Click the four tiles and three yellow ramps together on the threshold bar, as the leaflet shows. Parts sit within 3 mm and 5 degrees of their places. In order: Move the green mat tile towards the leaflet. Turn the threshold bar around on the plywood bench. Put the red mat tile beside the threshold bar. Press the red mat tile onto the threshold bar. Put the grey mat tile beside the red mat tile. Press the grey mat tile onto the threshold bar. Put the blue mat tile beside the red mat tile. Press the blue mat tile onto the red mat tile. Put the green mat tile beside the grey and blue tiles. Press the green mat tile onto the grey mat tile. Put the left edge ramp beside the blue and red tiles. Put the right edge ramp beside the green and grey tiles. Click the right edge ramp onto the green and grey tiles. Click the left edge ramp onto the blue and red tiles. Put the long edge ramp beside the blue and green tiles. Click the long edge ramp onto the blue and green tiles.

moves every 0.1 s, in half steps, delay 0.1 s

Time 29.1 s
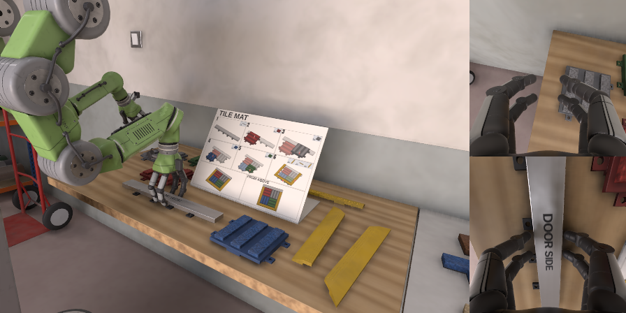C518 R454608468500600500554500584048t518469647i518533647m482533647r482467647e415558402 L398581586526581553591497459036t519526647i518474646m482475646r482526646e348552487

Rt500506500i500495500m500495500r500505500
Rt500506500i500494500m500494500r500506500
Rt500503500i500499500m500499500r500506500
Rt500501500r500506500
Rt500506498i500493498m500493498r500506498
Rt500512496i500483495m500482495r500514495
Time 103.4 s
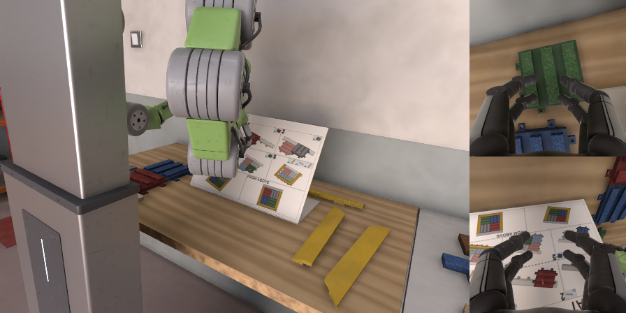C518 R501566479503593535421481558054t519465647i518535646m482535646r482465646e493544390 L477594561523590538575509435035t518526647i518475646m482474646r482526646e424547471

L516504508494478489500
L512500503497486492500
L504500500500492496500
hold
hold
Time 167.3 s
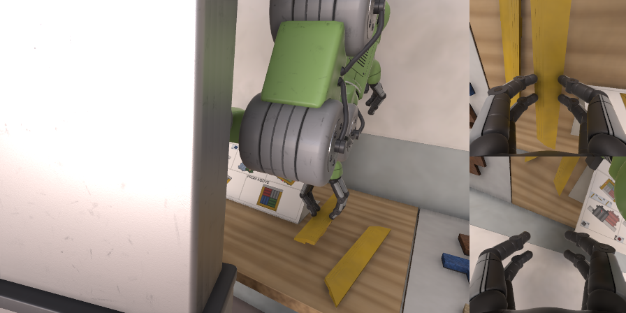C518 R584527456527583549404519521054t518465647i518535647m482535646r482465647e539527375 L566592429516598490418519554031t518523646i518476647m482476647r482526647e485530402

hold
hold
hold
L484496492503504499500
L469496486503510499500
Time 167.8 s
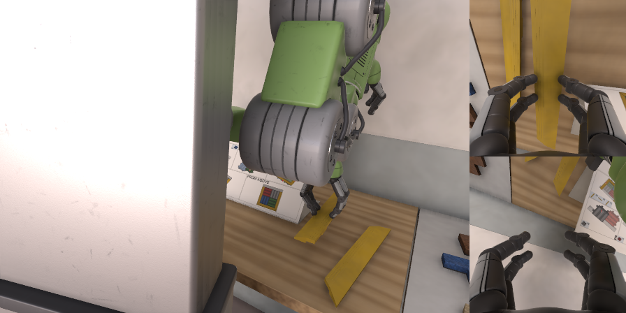C518 R585527456527583549404519521054t518465647i518535647m482535646r482465647e539527375 L564592428516598490419519556031t518523646i518476647m482476647r482526647e484530402

L447498475503518499500
L428498466504524497500
L410498456504530497500
L403496448506536496500
L406498441506542496500
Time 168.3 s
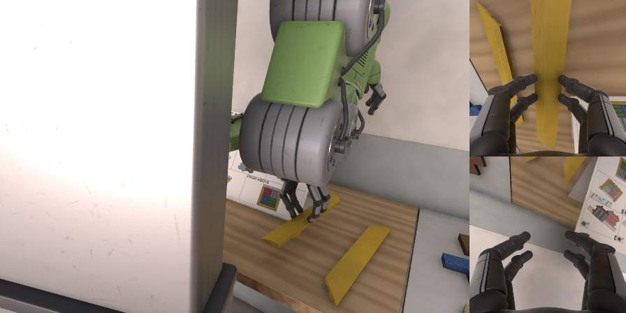C518 R584527456527583549404519521054t518465647i518535647m482535646r482465647e539527375 L545591419517598490435518574031t518523646i518476647m482476647r482526647e465540393

L412498437505544498500
L421498443505542498500
L429500449505536498500
L440500459504530500500e446516473
L452500466503524499500e458512481
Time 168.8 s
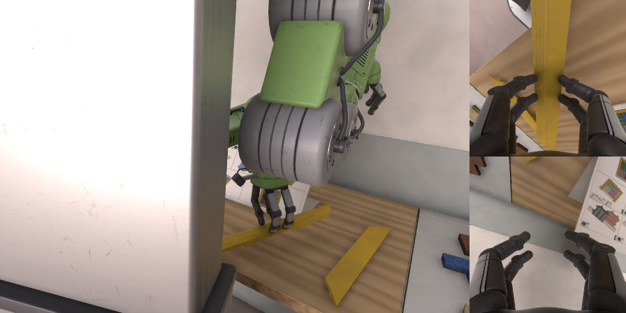C518 R584527456527583549404519521054t518465647i518535647m482535646r482465647e539527375 L525591406517598490464515592031t518523646i518476647m482476647r482526647e445546383

L467498476500518500500e471506486
L479498484500510500500
L489500490
L495500496500502500500
hold
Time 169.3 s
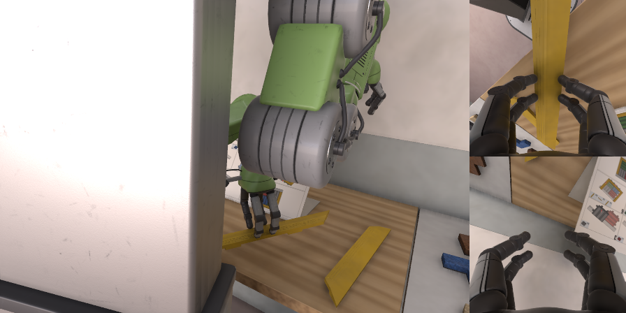C518 R584527456527583549404519521054t518465647i518535647m482535646r482465647e539527375 L520591402516598490473515595031t518523646i518476647m482476647r482526647e440547380

hold
hold
B503506500
B508515500
L495498502500500500500 B515526500
B520536500
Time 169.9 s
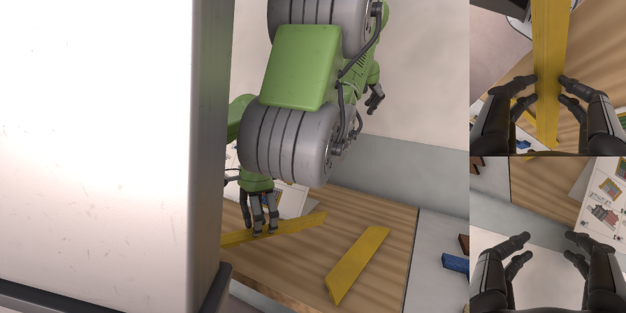C518 R581527459527582550404518521054t518465647i518535647m482535646r482465647e534527380 L516591406516598490473514595031t518523646i518476647m482476647r482526647e435547385

B525545500
B528552500
B531556500
B531557499
B531556499
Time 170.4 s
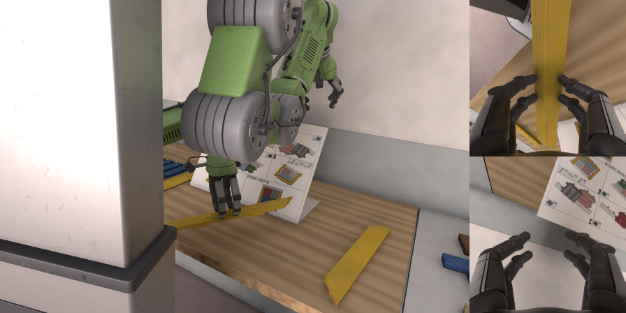C518 R556527482527583549404519521054t518465647i518535647m482535646r482465647e511527401 L492591428516598489473515595031t518523646i518476647m482476647r482526647e413547406

B530554500
B527549500
B523542500
B519534500
B513524500
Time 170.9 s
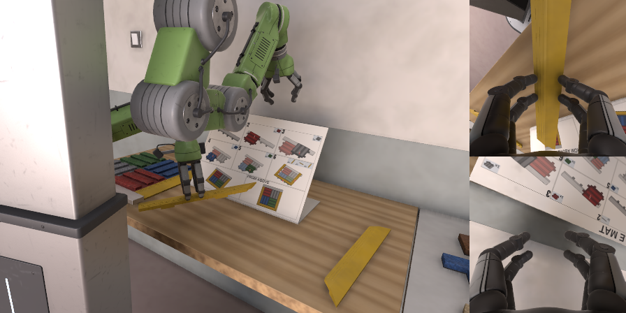C518 R535527501527583549404519521054t518465647i518535647m482535646r482465647e491527420 L471591448516598489473515595031t518523646i518476647m482476647r482526647e392547425

B507513500
hold
hold
hold
hold
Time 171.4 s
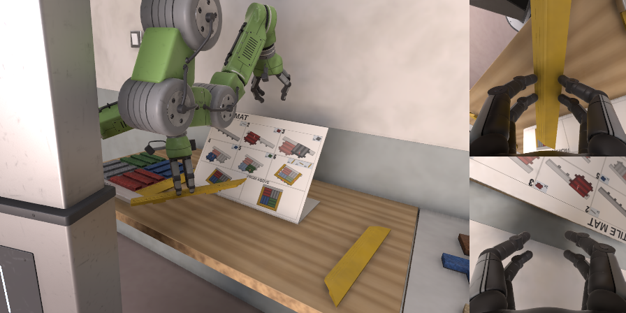C518 R534527503527583549404519522054t518465647i518535647m482535646r482465647e488527422 L469591449516598490473514595031t518523646i518476647m482476647r482526647e389547428

hold
hold
hold
hold
hold
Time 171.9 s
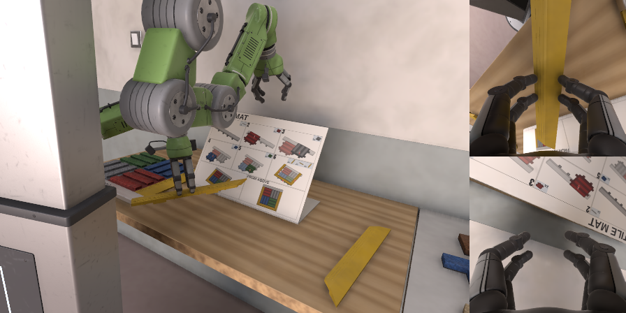C518 R533527504527583549404519521054t518465647i518535647m482535646r482465647e488527423 L469591450516598489473515595031t518523646i518476647m482476647r482526647e389547428

hold
L483498499
L462498500500498500500
L435498503500496500500
L413498506500496500500
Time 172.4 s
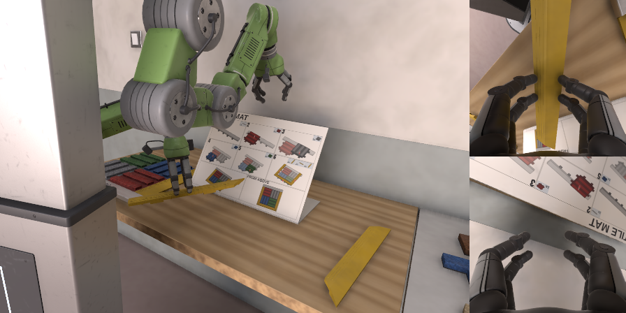C518 R533527503527583549404519521054t518465647i518535647m482535646r482465647e488527423 L464591450516598490472515595031t518523646i518476647m482476647r482526647e383547426

L392500509499494502500
L377500518499492502500
Re499500502 L377500531496488503500e443502442
L382500544496486503500e474504446
L401500566498482504500e510500465
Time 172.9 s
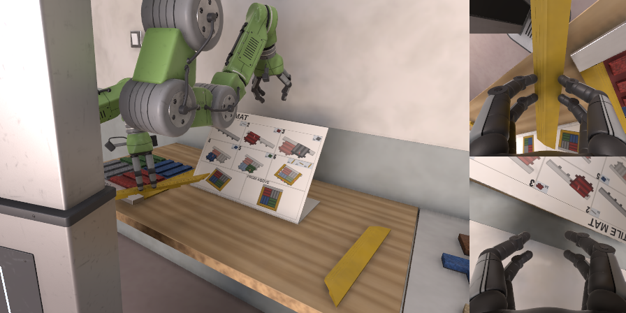C518 R533527503527583549404519521054t518465647i518535647m482535646r482465647e488527423 L435591456517598489465516592031t518523646i518476647m482476647r482526647e367546412

L421500589497478505500e538500498
L454500609497476505500e555502543
Re498500499 L479500620497476505500e557498577
L488498625497476505500
L484498625498476504500
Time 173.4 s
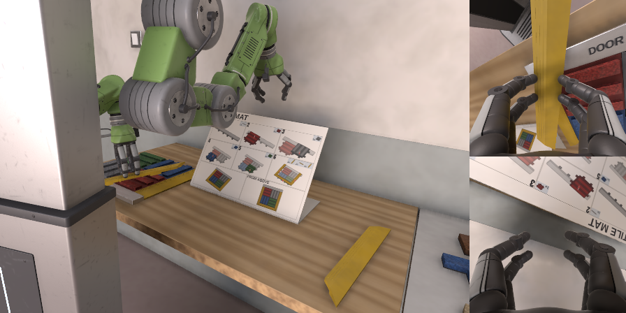C518 R533527503527582550404519522054t518465647i518535647m482535646r482465647e488527423 L421591482517598489447519583031t518523646i518476647m482476647r482526647e380546424

L471498623500478504500
L456496618500480504500
L443496612501480503500
L432496607501482503500
L423498603501484503500
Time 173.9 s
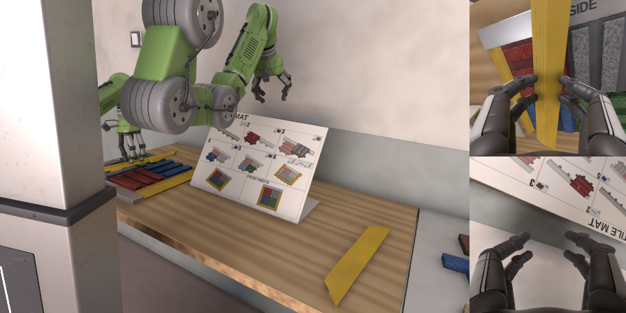C518 R533527503527583549404519521054t518465647i518535647m482535646r482465647e488527422 L411592514516598489432519570031t518523646i518476647m482476647r482526647e384543449

L416498600501484503500
L413500596501484503500
L413502592501486503500
L419508584501486503500e472486580
Re502502505 L429516573501488503500e473490571
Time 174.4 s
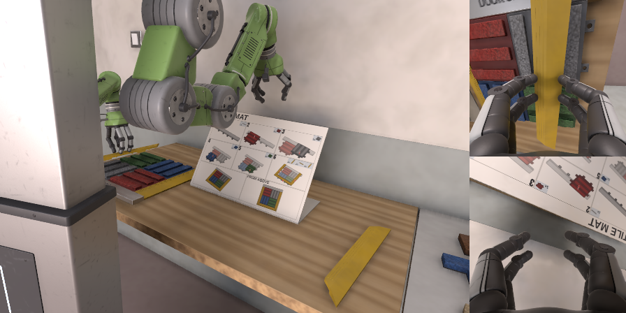C518 R533527503527583549404519521054t518465647i518535647m482535646r482465647e488527423 L389593540516598488423520560031t518523646i518476647m482476647r482526647e378538472

L444524558501492503500
L460524543504494502500
L476526522504496502500
L489520510
L496510503
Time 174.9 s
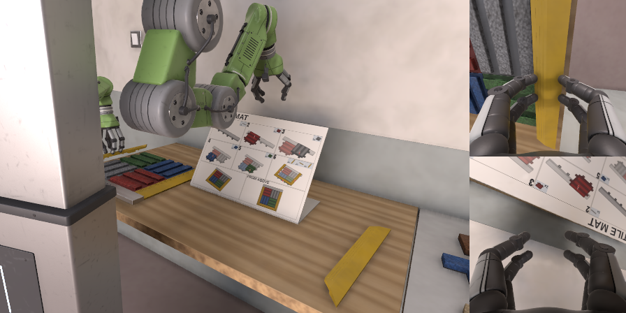C518 R533527503527583549404519521054t518465647i518535647m482535646r482465647e488527423 L378601552516598489419520555031t518523646i518476647m482476647r482526647e374537481

hold
hold
hold
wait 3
L502496496
L504496497500498500500
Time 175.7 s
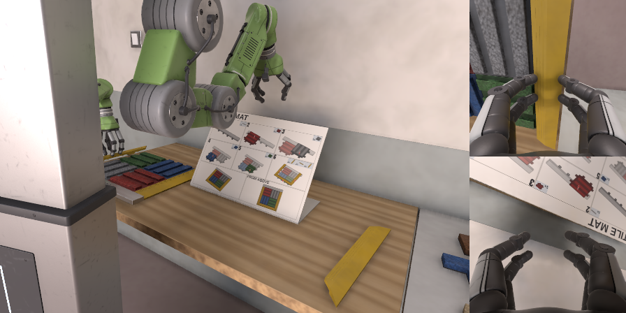C518 R533527503527583549404519521054t518465647i518535647m482535646r482465647e488527423 L378601552516598490419519555031t518523646i518476647m482476647r482526647e374537481

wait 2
L499498497
hold
L501500494
L500502491
L501508494
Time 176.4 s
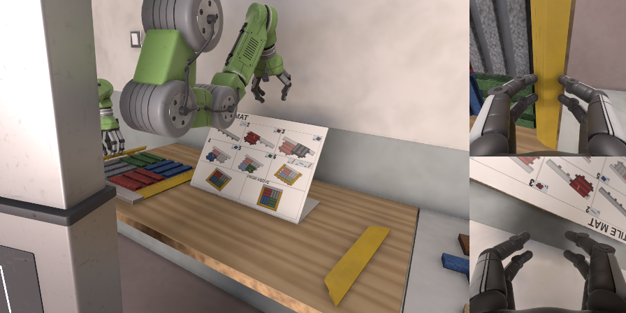C518 R533527503527583549404519521054t518465647i518535647m482535646r482465647e488527423 L378602551516598490418519555031t518523646i518476647m482476647r482526647e375538480

L499510497
L499512497
L501510498
L501506498
L502504496
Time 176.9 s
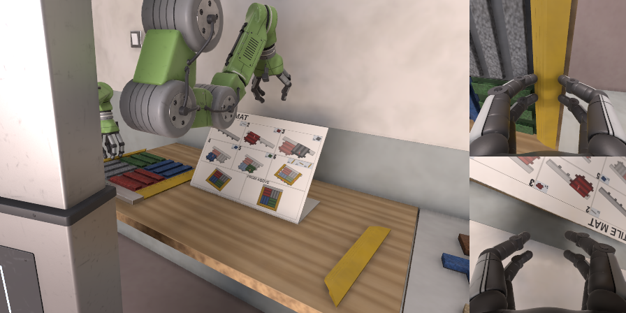C518 R533527503527583549404519521054t518465647i518535647m482535646r482465647e488527423 L378605551516598490418519555031t518523646i518476647m482476647r482526647e375539480

L502502496
L502502496m500520493
Lt500492497i500514495m500515495r500484495
Lt500500499i500504498m500504498r500495498
Lt500505501i500496500m500496500r500502500
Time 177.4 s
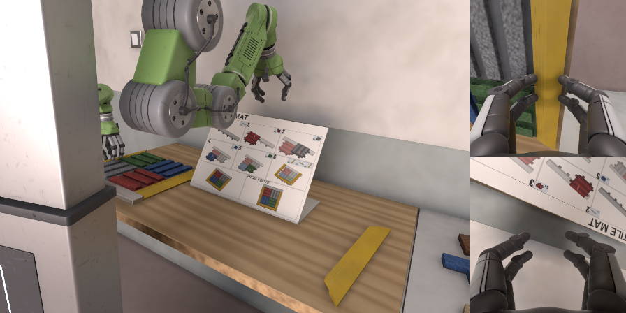C518 R533527503527583549404519521054t518465647i518535647m482535646r482465647e488527423 L378606551516598490418519555031t518523646i518476646m482476646r482526647e375539480

Lt500506501i500495500m500495500r500503500
Li500493501m500493501
Li500496501m500493501
hold
Li500499500m500493501
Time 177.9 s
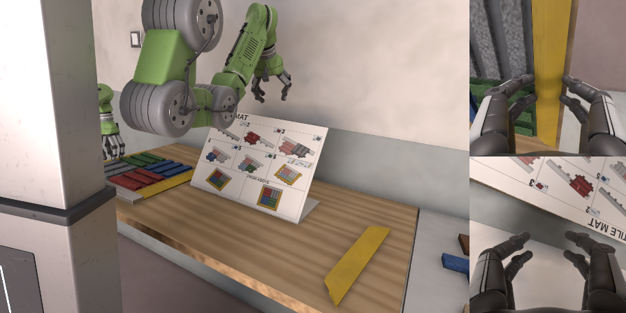C518 R533527503527583549404519521054t518465647i518535647m482535646r482465647e488527423 L378606551516598490418519555042t518529647i518471647m482474646r482529646e375539480

L502496496m500493501
L502490496m500493501
L501474498m500493501
L496460500501500503500m500495501
L486454507507500510500m500501500
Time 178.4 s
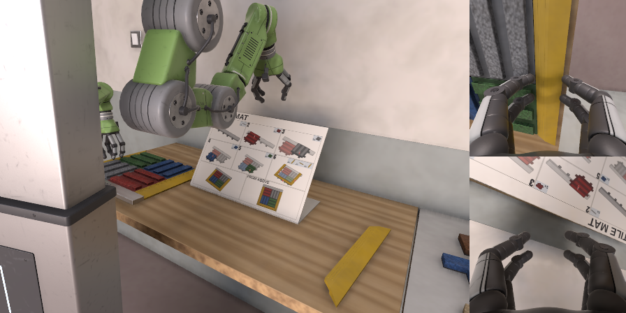C518 R533527503527583549404519522054t518465647i518535647m482535646r482465647e488527423 L378601551515598490418518555042t518529647i518471646m482467647r482529646e375538480

L480458510508500515500m500503500
L480472510508500515500m500504499
L485488508506502511500
L492498503504502506500
Lm500501500
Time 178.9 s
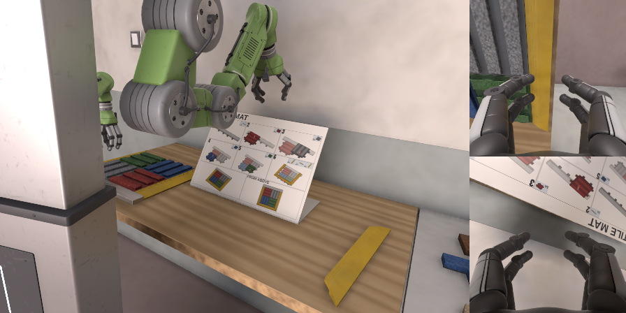C518 R533527503527583549404519522054t518465647i518535647m482535646r482465647e488527423 L373595554505600496417506556042t518529647i518471646m482470646r482529646e376538479

hold
hold
hold
L501516498e499492502
L501532498
L498538499
